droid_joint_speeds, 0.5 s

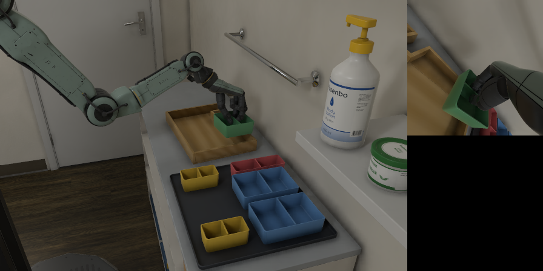R joints -8 26 85 -23 -72 5, 755 19 111, 5 -32 -95, 100 -5 7, 0, tips 19 45 148, 31 62 150, 8 65 149, -14 52 68. Torso joints 656. Base. Camera 226 -994 686, 33 81 -49, 92 -38 -1

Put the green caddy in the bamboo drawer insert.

[-0.04, -0.05, -0.03, -0.12, 0.09, 0.18, 1.00, 0.000, 0.000, 0.000, 0.000, 0.000, 0.000, 0.000, 0.000, 0.000, 0.000, 0.000, 0.000, 0.000, 0.000, 0.000, 0.000]
